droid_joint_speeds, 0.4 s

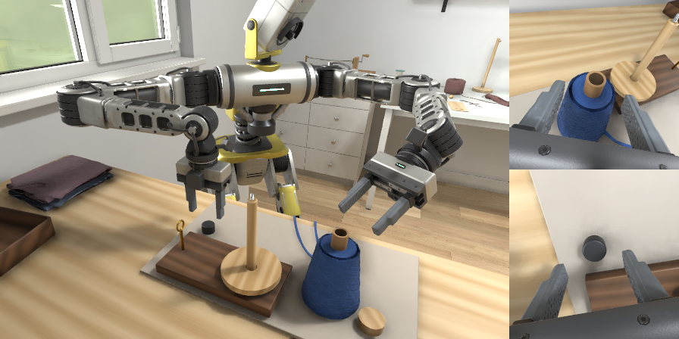R joints 96 66 -96 125 92 -88 100, 354 -248 72, 0 1 -100, 65 76 0, 62. L joints 94 23 -96 64 142 -44 122, 606 -24 178, 21 -84 -50, -97 -23 -1, 64. Torso joints 275. Base. Camera 974 -346 495, -84 29 -46, 32 95 2

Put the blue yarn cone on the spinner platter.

[-0.21, -0.02, -0.10, -0.02, -0.24, 0.19, 0.02, 0.44, -0.12, -0.27, 0.03, -0.24, -0.05, 0.06, -0.03, 0.42, 0.000, 0.000, 0.000, 0.000]
